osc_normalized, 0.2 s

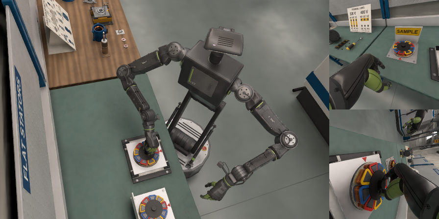R 480 -54 82, 53 -8 -85, 16 99 0, 13, tips 15 26 124, 15 64 126, 7 45 63, -10 43 56, -22 41 51. L 496 330 142, 5 -42 -90, -99 -10 0, 29, tips 15 -16 125, 15 -77 125, 6 -43 74, -10 -40 66, -21 -39 60. Base. Camera 1048 243 1551, -50 -22 -84, -57 81 12

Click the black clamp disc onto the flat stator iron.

[0.000, 0.000, 0.000, 0.000, 0.000, 0.000, 1.00, 0.000, 0.000, 0.000, 0.000, 0.000, 0.000, 0.000, 0.000, -0.007, 0.000, 0.000, 0.000, 0.000, 0.000, 0.000, 0.000, 0.000, 0.000, 0.000, 0.000, 0.000, 0.40, 0.000, 0.000, 0.000, 0.000, 0.000, 0.000, 0.000, 0.000, 0.000, 0.000, 0.000, 0.000, 0.000, 0.000, 0.000, 0.000, 0.000, 0.000]
